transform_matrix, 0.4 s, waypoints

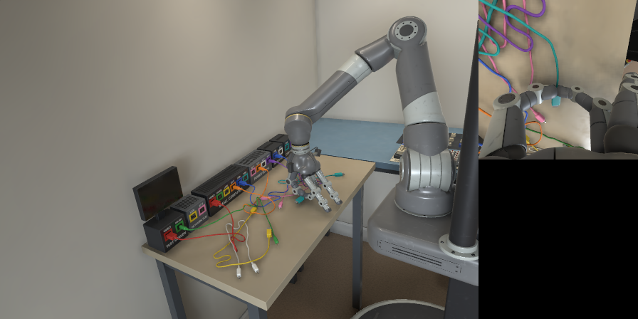R 434 16 14, -3 1 -100, -98 17 4, 0, tips 0 -13 158, 30 119 162, 0 6 161, -30 120 161. Base. Camera -143 940 653, 63 -67 -40, -76 -64 -13
matrix: -0.175 -0.984 -0.035 0.434 -0.985 0.175 0.005 0.016 0.001 0.035 -0.999 0.014; gripper: 0.000; thumb: 0.000 -0.013 0.158; index: 0.030 0.119 0.162; middle: 0.000 0.006 0.161; ring: -0.030 0.120 0.161
base: 0.000 0.000 0.000

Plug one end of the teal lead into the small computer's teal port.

matrix: -0.176 -0.984 -0.036 0.433 -0.984 0.176 0.005 0.016 0.001 0.036 -0.999 0.024; thumb: 0.000 -0.005 0.154; index: 0.030 0.108 0.170; middle: 0.000 -0.007 0.153; ring: -0.030 0.108 0.170
